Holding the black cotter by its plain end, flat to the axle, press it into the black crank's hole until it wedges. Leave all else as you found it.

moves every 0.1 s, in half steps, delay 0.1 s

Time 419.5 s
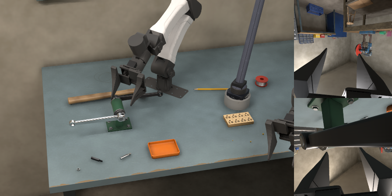C535 R474749604455538419589509455075 L599751522447533422576479439075

hold
R495488503501502496500
R486470508500506488494
R481458504501516476500
R478464496503526462494
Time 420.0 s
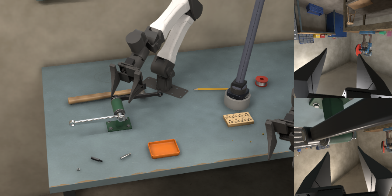C535 R473746605455541421588504452069 L599751522447533422576479439075

R480476486506532450500
R482486478507540444494
R481494470506544446500
R477498463508550449495
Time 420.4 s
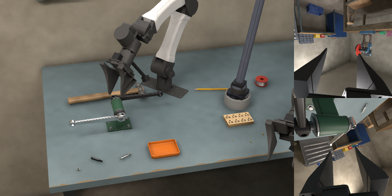C535 R469742602455558433571479433057 L599751522447533422576479439075

R476502455509552453500
R475504448511554455494
R473508440512556460500
R470512431515560464494
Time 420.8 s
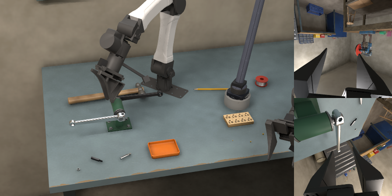C535 R464742592456576452534465413046 L599751522447533422576479439075

R472522425516562470500
R472532425517560477494
R473542428518554483500
R474550426516550491496
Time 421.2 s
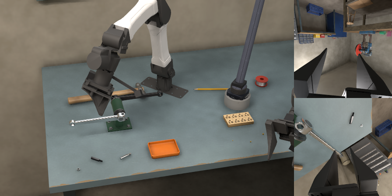C535 R458745578457588478489471405034 L599751522447533422576479439075

R480558433513542494500
R487562442513534498500
R491562453510524500500
R495560462506514501500
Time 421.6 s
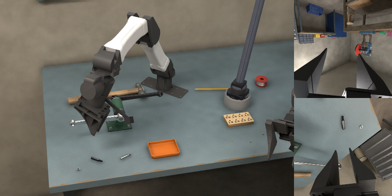C535 R454756565456590497463479409030 L599751522447533422576479439075

R497552473504508501500
R498542481
R496528487
hold
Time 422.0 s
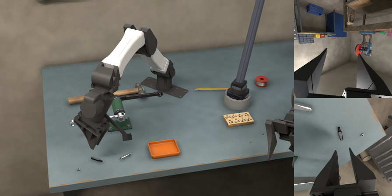C535 R453765560456590501459481411030 L599751522447533422576479439075

hold
R499504496
hold
R498504498500502500494
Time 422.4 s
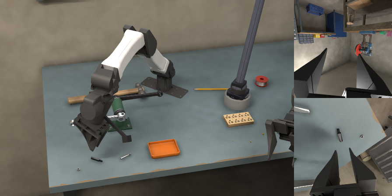C535 R453766559456590501459481411030 L599751522447533422576479439075

R498510498502502498500
R503522496505500493500
R503532494507500487500
R503538494507500485500
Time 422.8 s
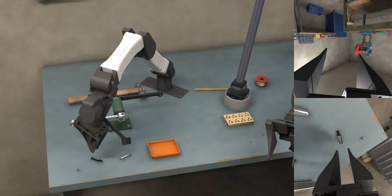C535 R453768559459591503458484411024 L599751522447533422576479439075

R501536494507502485500
R500532498507502485500
R498528500506500489500
R498528502
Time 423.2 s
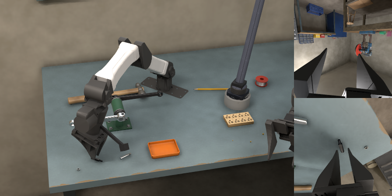C535 R453774558467594506456490411024 L599751522447533422576479439075

R500524502
R502520502
R502516502
R502518502
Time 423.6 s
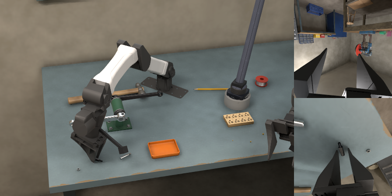C535 R453776558468595507456492410024 L599751522447533422576479439075

R502518502502500498476
hold
hold
hold
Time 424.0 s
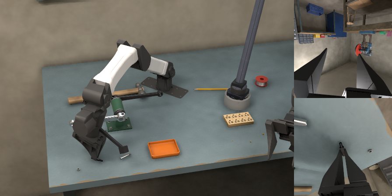C535 R453777559469595508456494410008 L599751522447533422576479439075

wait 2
R507500505498498500500
R519484520496494499500
R542468537496488499500
R566452539496482501500
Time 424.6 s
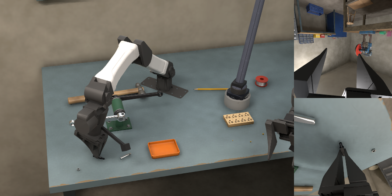C535 R456776562469595507459494409008 L599751522447533422576479439075

R592446540493476503500
R608452541491474502500
R616468551493472503500
R617480559496472501500
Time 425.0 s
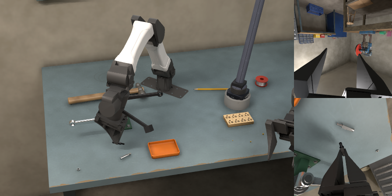C535 R475767570467595499474489404008 L599751522447533422576479439075

R613490567496474501500
R609494570496474501500
R608502574496472501500
R604506573494472501500
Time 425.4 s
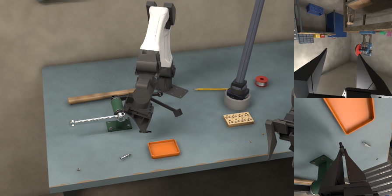C535 R497765582468594490492487401008 L599751522447533422576479439075

R599512576494474501500
R595516577496476501500
R586520572496478501500
R575522563496480501500
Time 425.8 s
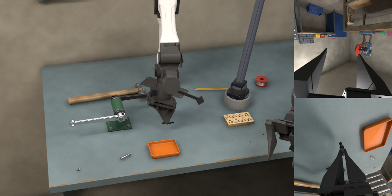C535 R518768597471594481511484402008 L599751522447533422576479439075

R558526548496484501500
R542528535496490501500
R523528519498496502500
R507524507
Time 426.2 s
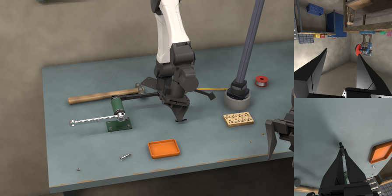C535 R529773606473593477520482404008 L599751522447533422576479439075

R500524502
R498524502500500502500
R496518501
R495518503
